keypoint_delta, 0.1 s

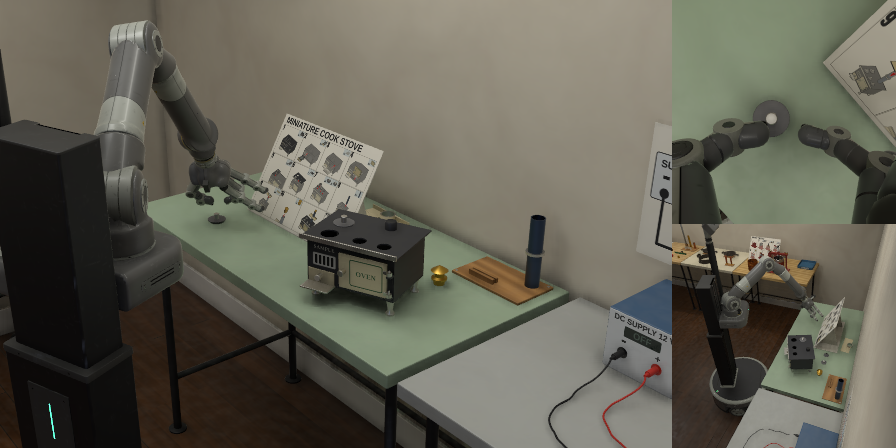R -326 992 2363, 10 88 47, 99 -7 -9, 27, tips 0 -26 158, 30 125 156, 0 24 160, -30 119 162. Base. Camera 1057, 0 41 91, 100 0 0

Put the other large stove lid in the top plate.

R490506510494497507503498504t500499499i500500500m500500500r500506494 B500500500
